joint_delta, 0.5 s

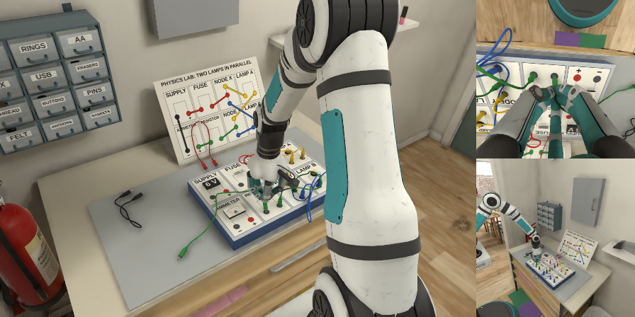R joints 21 32 113 0 36 -63, 513 -174 117, 0 0 -100, 75 66 0, 4, tips 0 -10 148, 11 -4 148, 5 7 146, -7 9 148, -10 -2 147. Torso joints 729. Base. Camera -35 255 811, 66 -41 -63, -52 -85 1

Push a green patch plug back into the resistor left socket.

R500508495500497501496t500504498i495502497m498498499r503495497l504500498 B500500500
